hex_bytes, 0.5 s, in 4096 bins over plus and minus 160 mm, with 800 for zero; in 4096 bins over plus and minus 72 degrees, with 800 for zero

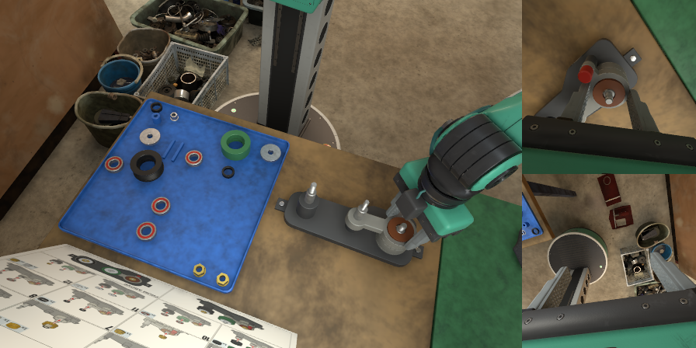R -435 311 689, 0 100 0, -90 0 45, 110. L 259 564 249, -6 100 -3, 32 -1 -95, 52. Camera 1472, 3 85 52, 100 -4 0

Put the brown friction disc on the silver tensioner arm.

8017FB7FF80080080000078F7FC6057FC8007CE878
